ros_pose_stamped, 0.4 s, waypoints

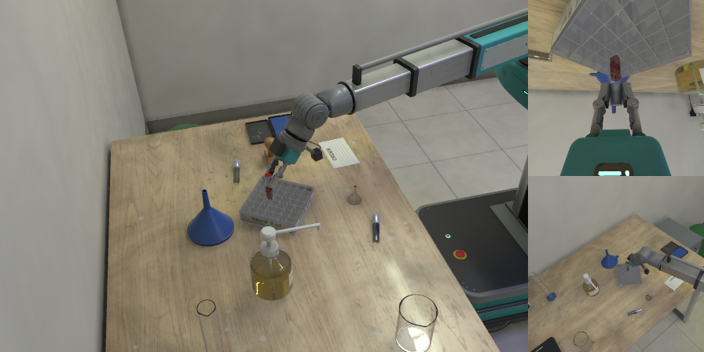R 926 273 91, 57 18 -80, -31 95 0, 16. Camera 1092 1304 958, -11 -77 -63, -98 20 -6
pose: {position: {x: 0.9264, y: 0.2731, z: 0.0915}, orientation: {x: -0.147, y: 0.937, z: 0.049, w: 0.312}}
gripper: {position: 0.0158}

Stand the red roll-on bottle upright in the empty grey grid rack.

pose: {position: {x: 0.9262, y: 0.2730, z: 0.0809}, orientation: {x: -0.147, y: 0.937, z: 0.049, w: 0.312}}
gripper: {position: 0.0000}
